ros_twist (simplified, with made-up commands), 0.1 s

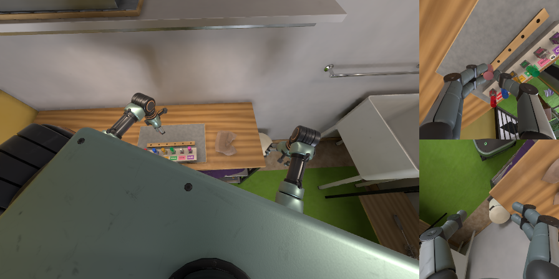R 453 -206 163, 0 0 -100, 32 95 0, 80, tips 0 -49 146, 12 48 146, -12 48 146. L 378 432 145, 0 1 -100, -46 -89 -1, 9, tips 0 15 145, 12 -11 147, -12 -12 146. Base. Head 22 64. Camera 108 24 865, 40 16 -90, 37 -93 0

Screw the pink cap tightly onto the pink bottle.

right_twist: {linear: {x: 0.000, y: 0.000, z: 0.000}, angular: {x: 0.00, y: 0.00, z: 0.00}}
right_gripper: {position: 0.080}
right_thumb: {thumb_x: 0.000, thumb_y: 0.000, thumb_z: 0.000}
right_index: {index_x: 0.000, index_y: 0.000, index_z: 0.000}
right_middle: {middle_x: 0.000, middle_y: 0.000, middle_z: 0.000}
left_twist: {linear: {x: -0.051, y: -0.153, z: -0.003}, angular: {x: 0.01, y: 0.02, z: 1.93}}
left_gripper: {position: 0.000}
left_thumb: {thumb_x: 0.000, thumb_y: 0.000, thumb_z: 0.000}
left_index: {index_x: 0.000, index_y: 0.000, index_z: 0.000}
left_middle: {middle_x: 0.000, middle_y: 0.000, middle_z: 0.000}
cmd_vel: {linear: {x: 0.000, y: 0.000}, angular: {z: 0.00}}
head: {pan: 0.00, tilt: 0.00}
